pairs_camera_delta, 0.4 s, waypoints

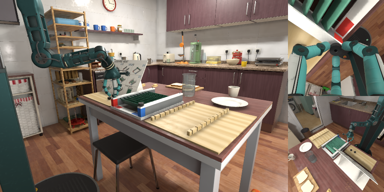R -179 -12 949, 2 97 25, -60 22 -77, 30, tips 0 -23 152, 20 12 152, -20 12 153. Base. Camera 322, -2 -96 -26

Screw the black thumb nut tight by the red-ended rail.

position x=+2 y=+0 z=+0 rotation rx=-1.2 ry=-50.4 rz=-13.5 grip=-5 thumb thumb_x=+0 thumb_y=+5 thumb_z=+0 index index_x=-4 index_y=-2 index_z=+0 middle middle_x=+5 middle_y=-3 middle_z=+0 | base forward=+0 left=+0 turn_left=+0.0
